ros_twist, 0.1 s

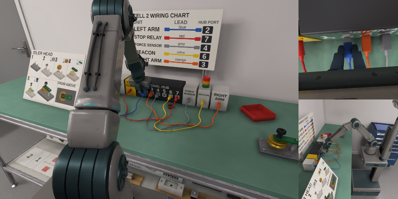R 705 139 47, 43 -2 -90, -6 -100 -1, 16. Base. Camera -127 -187 468, 84 30 -46, 32 -95 -2

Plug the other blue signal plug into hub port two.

twist: {linear: {x: 0.025, y: -0.005, z: 0.002}, angular: {x: 0.00, y: 0.00, z: 0.00}}
gripper: {position: 0.000}
cmd_vel: {linear: {x: 0.000, y: 0.000}, angular: {z: 0.00}}
